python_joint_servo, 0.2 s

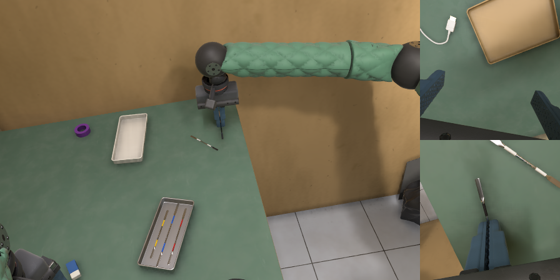R joints 78 48 -71 78 80 -98 89, 916 -416 12, 0 0 -100, 87 50 0, 2. L joints 103 44 -89 86 99 -101 43, 869 280 217, 0 0 -100, 0 100 0, 110. Torso joints 484. Camera 462 375 826, 38 -61 -69, -89 -44 -11
right.servo_j([1.361, 0.836, -1.235, 1.369, 1.394, -1.708, 1.545])
right.gripper.move(0.002)
left.servo_j([1.806, 0.762, -1.549, 1.500, 1.722, -1.760, 0.754])
left.gripper.move(0.110)
torso.move(0.484)

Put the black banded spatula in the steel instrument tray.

right.servo_j([1.373, 0.834, -1.228, 1.371, 1.398, -1.726, 1.548])
right.gripper.move(0.000)
